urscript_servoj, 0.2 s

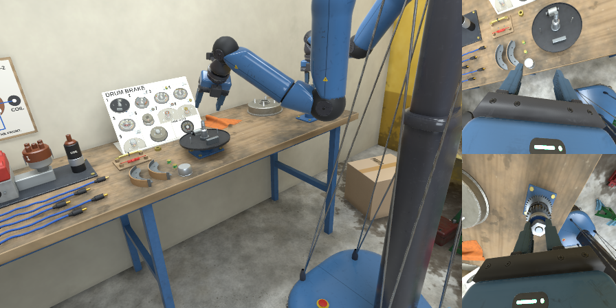R joints 14 32 67 0 -99 -132, 605 -347 179, -1 0 -100, -88 -47 0, 26. L joints 30 -8 131 16 -92 128, 442 358 276, 57 2 -82, -36 -89 -28, 62. Torso joints 815. Base. Camera -453 875 569, 75 -50 -43, -58 -81 -8
servoj([0.2449, 0.5559, 1.1671, 0.0007, -1.7289, -2.3027]) # right
rq_move(184) # right
servoj([0.5312, -0.1410, 2.2938, 0.2751, -1.5982, 2.2312]) # left
rq_move(87) # left
set_torso([0.815])
set_base([0.000, 0.000, 0.0000])

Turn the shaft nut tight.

servoj([0.2452, 0.5568, 1.1642, 0.0014, -1.7272, -2.1895]) # right
rq_move(255) # right
set_base([0.000, 0.000, 0.0002])
